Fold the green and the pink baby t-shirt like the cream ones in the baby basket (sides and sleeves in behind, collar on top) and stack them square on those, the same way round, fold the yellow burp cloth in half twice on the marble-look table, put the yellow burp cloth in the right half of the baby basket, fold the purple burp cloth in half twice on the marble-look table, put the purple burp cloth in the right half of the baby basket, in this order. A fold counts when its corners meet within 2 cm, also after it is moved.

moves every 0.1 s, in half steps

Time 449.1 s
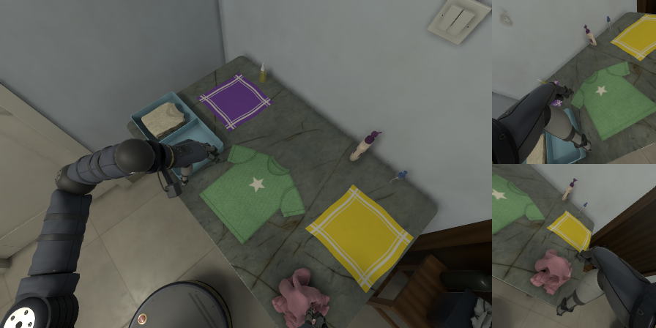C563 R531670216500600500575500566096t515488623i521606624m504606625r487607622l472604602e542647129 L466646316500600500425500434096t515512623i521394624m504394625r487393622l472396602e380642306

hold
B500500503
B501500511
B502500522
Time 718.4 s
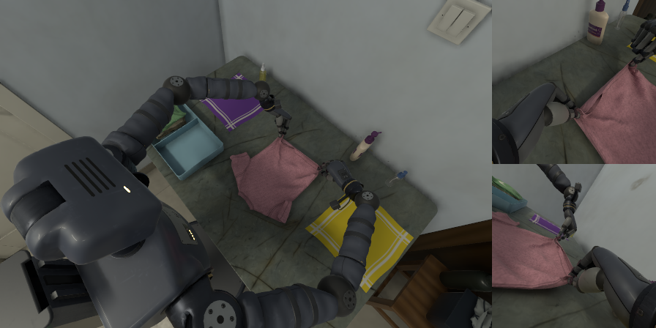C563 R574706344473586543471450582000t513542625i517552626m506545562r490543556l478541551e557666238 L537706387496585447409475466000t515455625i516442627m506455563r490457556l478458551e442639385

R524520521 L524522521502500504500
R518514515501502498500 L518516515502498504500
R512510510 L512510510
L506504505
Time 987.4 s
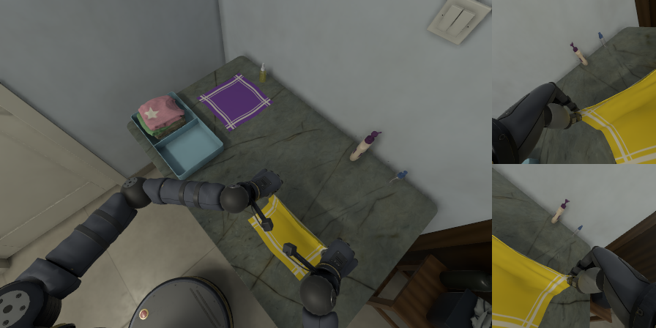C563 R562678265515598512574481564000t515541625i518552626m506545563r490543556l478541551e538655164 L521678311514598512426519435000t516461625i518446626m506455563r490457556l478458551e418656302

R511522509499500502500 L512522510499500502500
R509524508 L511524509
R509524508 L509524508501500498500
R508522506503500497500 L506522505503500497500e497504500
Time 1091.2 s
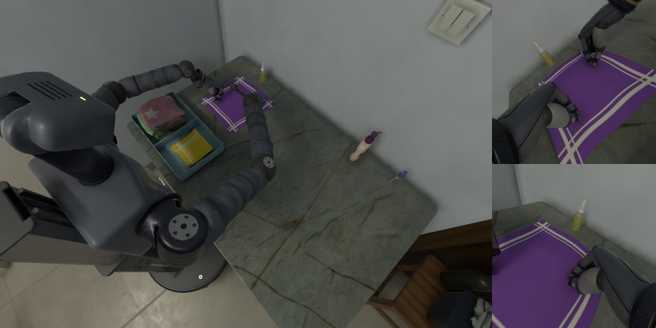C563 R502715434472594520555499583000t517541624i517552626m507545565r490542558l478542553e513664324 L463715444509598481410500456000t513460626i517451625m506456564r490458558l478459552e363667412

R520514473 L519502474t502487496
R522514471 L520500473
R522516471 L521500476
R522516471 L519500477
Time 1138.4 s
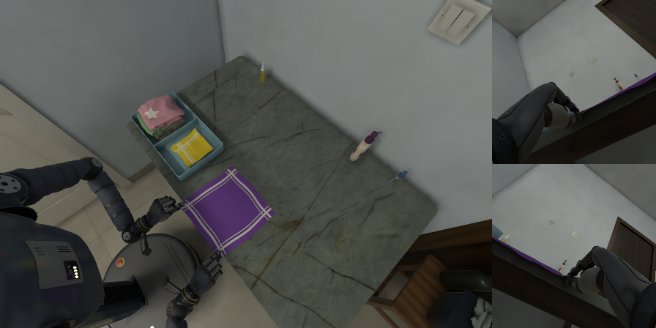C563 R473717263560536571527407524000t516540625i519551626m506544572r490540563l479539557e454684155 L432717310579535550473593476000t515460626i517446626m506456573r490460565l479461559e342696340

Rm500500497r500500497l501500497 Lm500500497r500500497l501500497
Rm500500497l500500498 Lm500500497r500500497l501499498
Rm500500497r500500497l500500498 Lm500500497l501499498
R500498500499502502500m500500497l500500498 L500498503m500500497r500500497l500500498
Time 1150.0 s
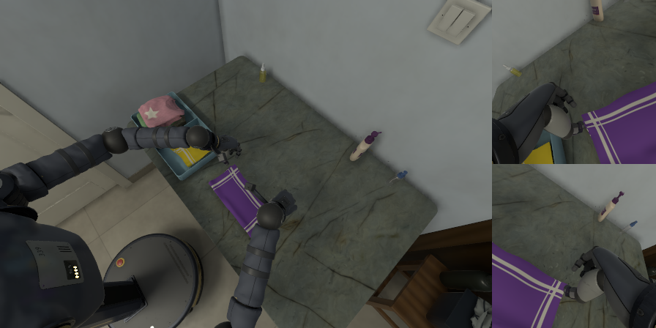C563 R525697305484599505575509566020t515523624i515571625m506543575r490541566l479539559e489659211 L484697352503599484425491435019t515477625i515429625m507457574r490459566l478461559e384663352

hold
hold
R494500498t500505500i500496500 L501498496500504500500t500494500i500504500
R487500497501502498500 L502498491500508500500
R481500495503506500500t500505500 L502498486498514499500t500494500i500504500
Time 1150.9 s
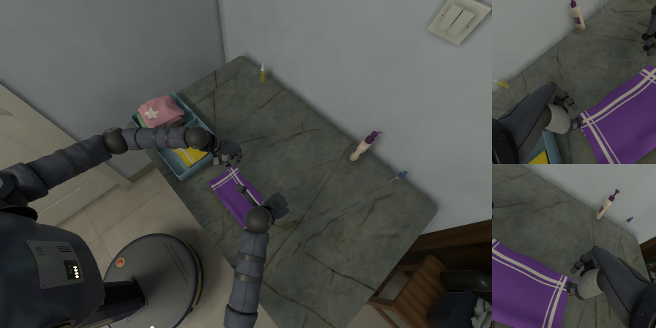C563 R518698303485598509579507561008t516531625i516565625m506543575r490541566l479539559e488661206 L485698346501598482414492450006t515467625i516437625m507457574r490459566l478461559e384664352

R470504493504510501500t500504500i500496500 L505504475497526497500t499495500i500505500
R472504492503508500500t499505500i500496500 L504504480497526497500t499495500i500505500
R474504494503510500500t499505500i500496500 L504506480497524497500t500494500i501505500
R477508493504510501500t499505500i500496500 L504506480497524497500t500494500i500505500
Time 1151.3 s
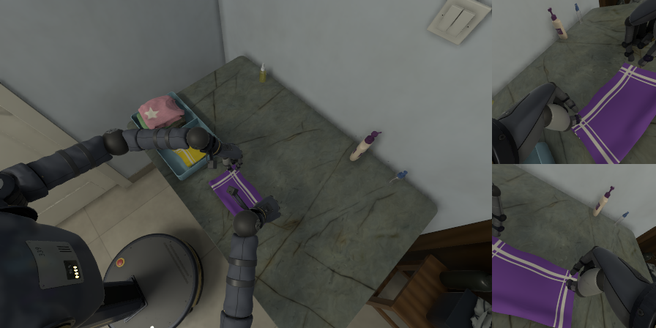C563 R512699302486598513584505555000t515536625i516560625m506543575r490541566l479539559e487664202 L486699341499598480405493468000t515461625i516443626m507457574r490459566l478461559e384665351

R477508493506508500500t500505500i500495500 L503506481498526496500i500506500
R478508495504510498500t500505500i500495500 L503508484498526496500t500498499i500504500e502498501
R481508495503510500500i500495500 L503510484498526499500t501493498i501506498m500500499r500500499l501500499
R483510496504508501500i501495500 L503508487497524497500t501491497i502508497m500500497r500500497l501500497
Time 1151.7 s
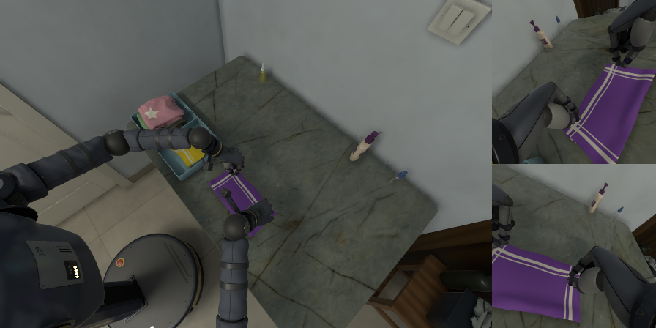C563 R507701301487598517588503548000t515541625i516555626m506543575r490541566l479539559e486667200 L486701337497598479401495488000t515459625i516447626m507457574r490459566l479461559e385665351

R485512496504508501500t501505498i501495498m500500499e496504492 L503510487497524497500t501494498i501505498
R485512496503510500500t501509497i501492497m500500497r500500497l500500497 L501512490497526497500m500500497r500500497
R487512497503510500500t501507498i501495498l501500497 L502512491498526496500m500500497r500500497l500499498
R488514498503510500500m500500497 L502512491498524496500
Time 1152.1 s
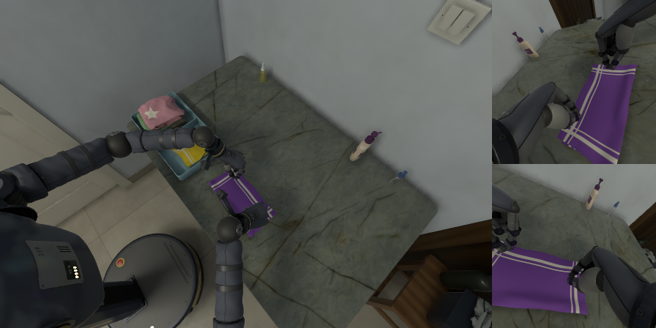C563 R504703300488597521591502542000t515543624i516553626m506543572r491541564l479539557e485668199 L487703335495597478400497507000t515458624i517447626m507457570r490459562l479460556e386665349

R491512498504510498500m500500497r499500497l500501498 L501512493497524497500i501504498r500499498
R493514496506510500500m500500497 L501514496498526499500t500495498
R494516498504508501500t500505498i500495498r500501498 L501516496498524499500i501504499
R498516499503506500500r500501499 L500516497498520499500
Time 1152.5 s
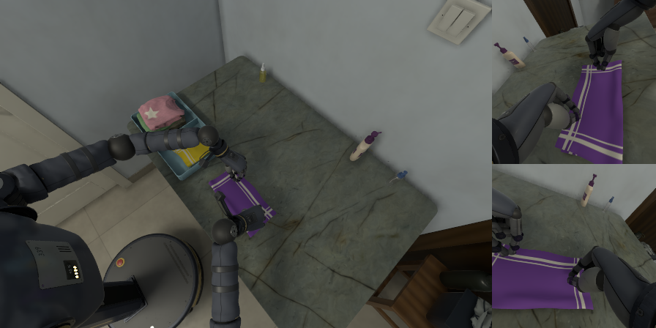C563 R502706300490596525594500535000t515543625i516554626m506543569r490541561l478540555e484671198 L487706333493597477404499526000t515457624i517446626m507457568r490459561l479460555e390666347

R500520500500504500500 L500520500498514499500t500496499
R499526502500502500500t501504498i501496499 L500524500m500499500
R499528502 L500528500
R498522499 L500524500
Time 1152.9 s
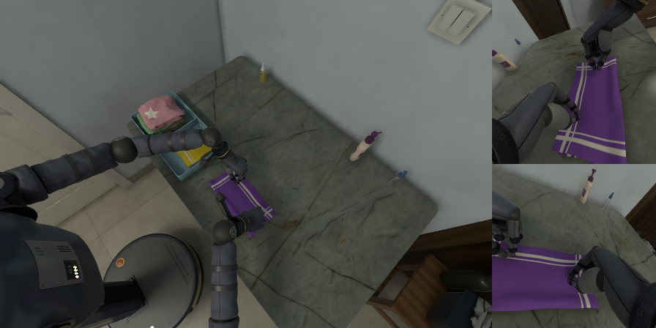C563 R502712300491596526594500533000t515543624i517554626m506543569r490541560l478540555e482674198 L487711333492597477405500532000t515457624i517446626m507456568r490459560l479460555e391667344

R498516499 L500516500
hold
R500502500 L500502500t500496498
hold
Rt500504499
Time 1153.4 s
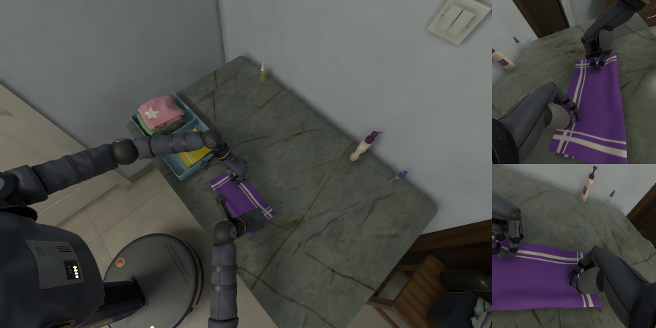C563 R502714300491596526594500533000t515542624i517554626m506543569r490541560l478540555e481675197 L487714333492597477405499532000t515458624i517446626m507456568r490459560l479460555e391668344

Li500504499
R500504500 L498502499
R500508500i501497499 L498506499t500496499
R499508502 L500508500
R499506502t501506498i501495498 L500506500
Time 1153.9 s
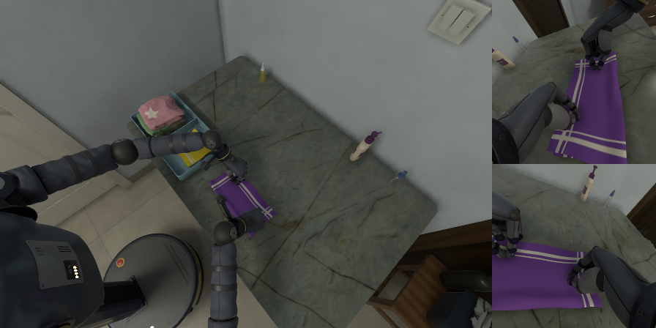C563 R502715300491596526594500533000t515542624i517554626m506543569r490541560l478540555e481675197 L487715333492597477405500532000t515458624i517447626m507456568r490459560l479460555e391668344

Rt501508498i501493498m500501498r500500499l500500499 L498504499t501493498i501505498
Rr500501498l500501498 Lt501492497i501507497m500500498r500500499l500500499
Rm500500497 L500504500t501492498m500500497r500499498l500500498
Ri500493497m500500498r500501498l501501498
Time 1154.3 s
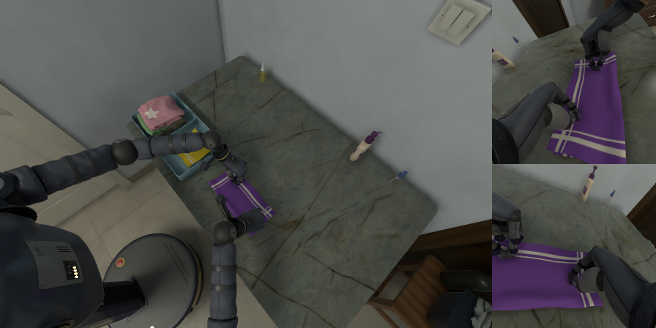C563 R502715300491596526594499533000t515543624i518553626m506544566r490542559l478541554e481675198 L487715333492597477405500532000t515457624i517447625m507456567r490458560l479459554e391668344

Rt501508498i500492497 Lm500500498r499499498l500499498
Lt501492498
Rm500500499 Li501508498
hold
hold
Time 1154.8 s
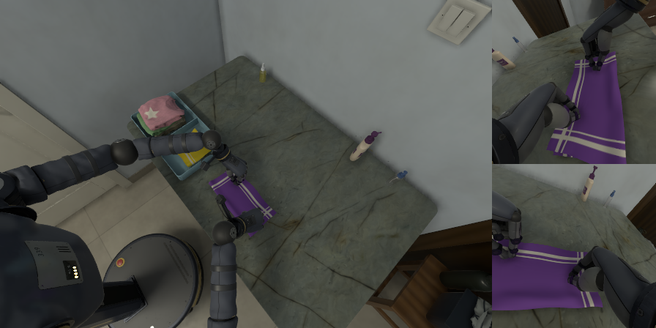C563 R502715300491596526594499533000t514544625i516554626m507544565r490542558l479541552e481675198 L487715333492597477405500532000t514456625i516446626m507456565r490458558l478459552e391668344

hold
R502506501499498502500 L498506499500498500500
R504506501499496502500 L496506499500494500500
R506506502500492500500 L493504499500490500500
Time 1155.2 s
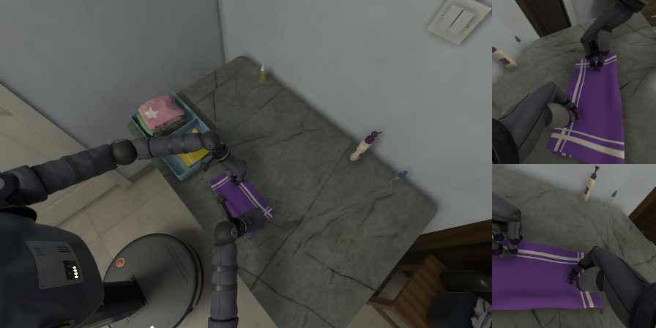C563 R502715300490596526593500536000t514543625i516553626m507544564r490542558l479541552e481675198 L487715333493597477404500529000t514456624i516446626m507456565r490458558l478459552e390669344

R507506504500488500500 L491504498500488500500t502492498
R509504505500484500500 L490504497500486500500i502509497
R510504503498482499500 L488504495499484502500
R509504505498482499500 L487504494499482502500
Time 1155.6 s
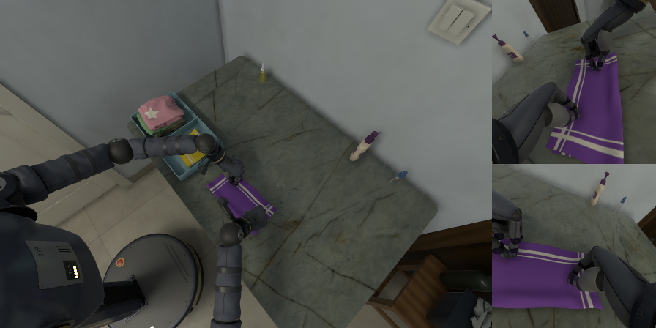C563 R504715301488596524588499547000t514543625i516553626m507544564r490542558l479541552e482673197 L485715332496597476402500518000t514455625i517446626m507456565r490458558l478459552e385671346

R509504505500484500500 L487504494500482500500
R509504505499482502500 L487504494500482500500
R508504506499482502500 L485504493499482502500
R506504508500482500500 L485504493499482502500
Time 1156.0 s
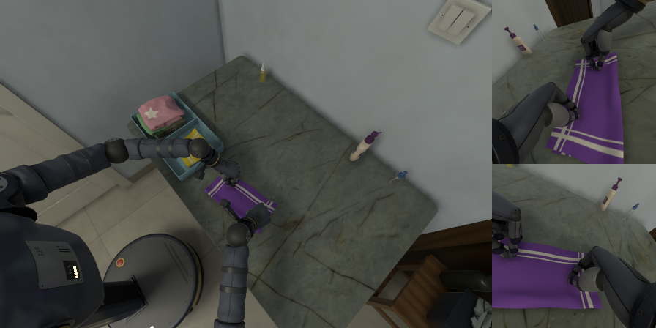C563 R505715303484596522581500558000t514543625i516553626m507544564r490542558l479541552e483671197 L482715330499597476400500505000t514455625i517446626m507456565r490458558l478459552e380674348

R506504508500482500500 L486504491502482501500
R506504508500482500500 L485504493502482501500
R504504508500482500500 L485504493500482500500
R504504508500482500500 L486504491500482500500
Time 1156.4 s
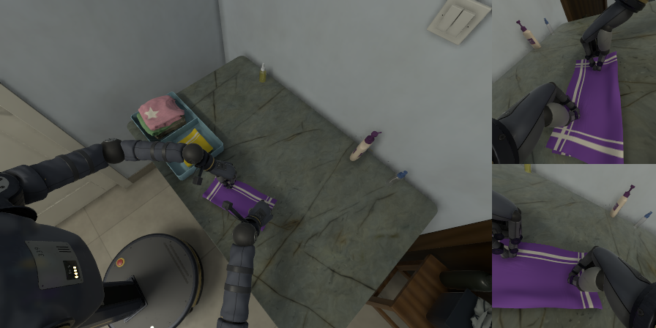C563 R506715304481596520573500569000t514543625i516553626m507544564r490542558l479541552e484670197 L479715329503597477400500491000t514455625i517446626m507456565r490458558l478459552e375676349

R504504508500482500500 L486504491499482502500
R502504510500482500500 L486504491499482502500
R502504510500482500500 L485504490500482500500
R499502510500482500500 L485504490500482500500
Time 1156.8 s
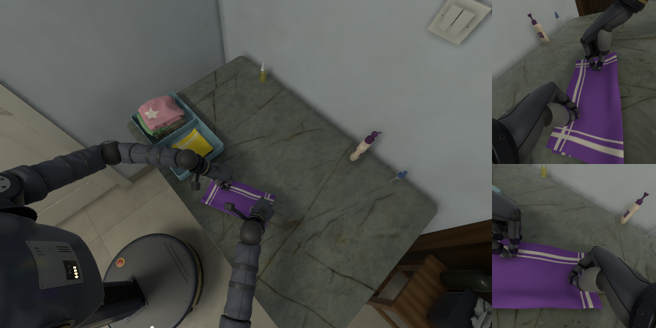C563 R506715306479596518563500578000t514543625i516553626m507544564r490542558l479541552e485668199 L476715326506597477403500477000t514455625i517446626m507456565r490458558l478459552e372679349

R499502510500482500500 L486504491499482502500
R499504510500482500500 L485504490499482502500
R498502512500482500500 L485504490500482500500
R497502510500484500500 L485504490502482501500
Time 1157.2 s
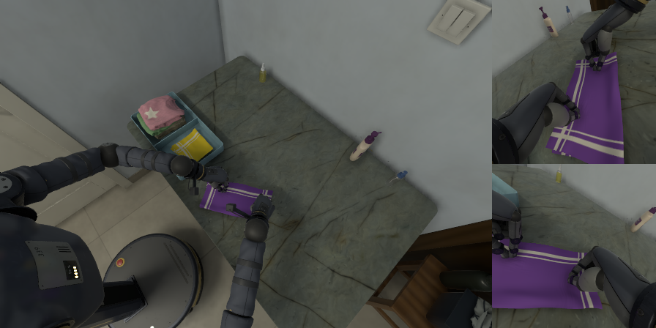C563 R506715308476596514551500586000t514543625i516553626m507544564r490542558l479541552e486667202 L473715324509597478407500464000t514455625i517446626m507456565r490458558l478459552e369682348

R497502510500484500500 L485504490500482503500
R495502512500482500500 L485504490499482502500
R495502512500482500500 L486504488500482500500
R495502512500482500500 L486504488500482500500
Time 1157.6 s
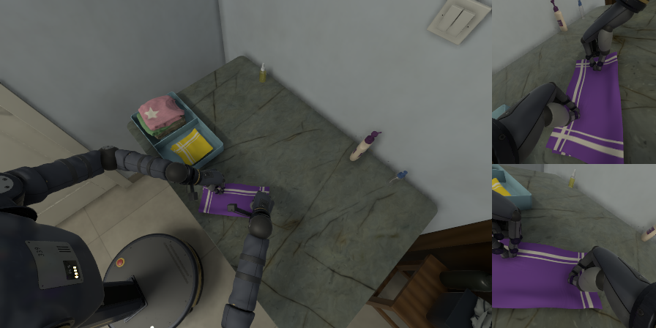C563 R505715310475596511539500592000t514543625i516553626m507544564r490542558l479541552e486667206 L470715322512597479412500452000t514455625i517446626m507456565r490458558l478459552e368684346

R495502512500482500500 L486504488500482500500
R493502512500482500500 L486504488499482502500
R493502512500482500500 L486504488499482502500
R493500512500482500500 L486504488502482501500
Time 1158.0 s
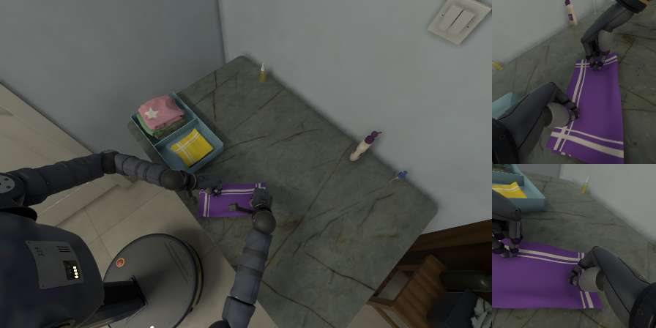C563 R503715313474596507526500597000t514543625i516553626m507544564r490542558l479541552e485667210 L468715320515597481420500440000t514455625i517446626m507456565r490458558l478459552e367687343

R491500511500484500500 L486504488502482501500
R490500512500484500500 L486504488499482502500
R490500512500482500500 L485504487499482502500
R490500512500482500500 L486504488500482500500
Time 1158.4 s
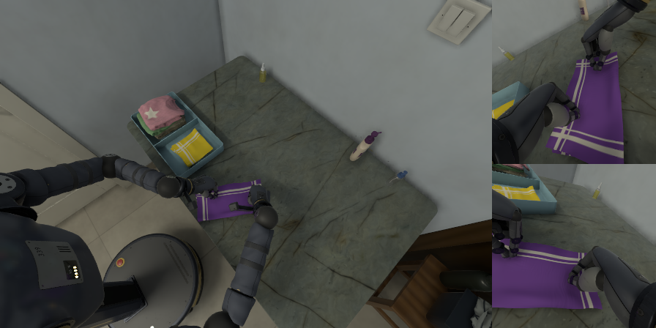C563 R501715315473596504513500599000t514543625i516553626m507544564r490542558l479541552e485667215 L465715317517597483428500430000t514455625i517446626m507456565r490458558l478459552e367690340

R490500512500482500500 L488504487500482500500
R490500512500484500500 L486506486500482503500
R487500512500484500500 L486504486500482503500
R485500511500482500500 L488504487500484500500
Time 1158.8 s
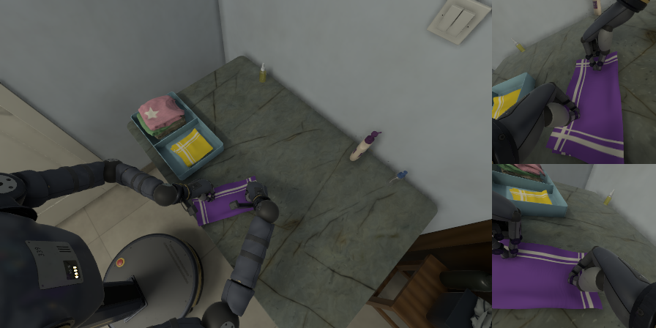C563 R498715318472596500500500600000t514543625i516553626m507544564r490542558l479541552e484666220 L462715315519597485439500421000t514455625i517445626m507456565r490458558l478459552e368693337

R485502511500482500500 L486506488500484500500
R485500511500482500500 L486506488499482502500
R484500513500482500500 L488506487499482502500
R484500513500484500500 L488506487502482501500
